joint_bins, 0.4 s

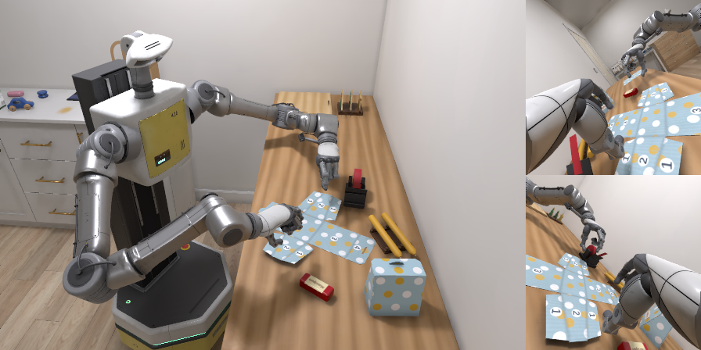R joints 42 53 -30 117 81 -46 -7, 651 -119 924, 24 44 -87, 41 76 50, 38, tips 13 14 127, 16 89 129, 7 47 80, -11 44 71. L joints 42 54 -29 116 84 -46 -10, 652 128 925, 23 -44 -87, -40 77 -50, 38, tips 13 -14 127, 16 -88 129, 7 -47 80, -11 -44 72. Torso joints 592. Base. Camera 994 -846 1643, -42 72 -55, 87 50 -1

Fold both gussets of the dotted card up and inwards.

116 134 133 123 144 132 105 91 128 128 128 128 128 128 128 128 128 128 128 128 116 133 134 122 144 130 104 93 128 128 128 128 128 128 128 128 128 128 128 128 128 128 128 128
